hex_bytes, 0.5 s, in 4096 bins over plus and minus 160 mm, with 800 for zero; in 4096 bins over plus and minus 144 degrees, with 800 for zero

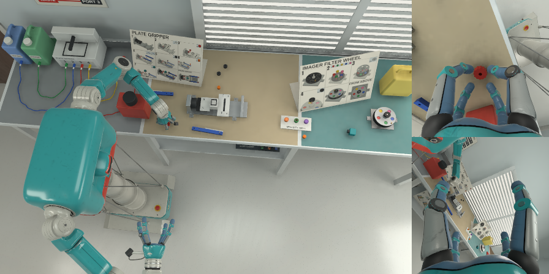R -265 1282 112, 0 7 100, 93 -36 3, 126, tips 0 -73 123, 72 0 123, 0 72 123, -72 0 123. L -330 1781 715, 1 100 0, 16 0 -99, 37, tips 0 25 123, 25 0 123, 0 -25 123, -25 0 123. Base. Camera 1814, -6 94 33, 100 6 0

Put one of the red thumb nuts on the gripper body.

8008008008008008000008008008008008008008008008008008008007FF8048C58067FA807B4A800800800800800800800800800800800800800800800
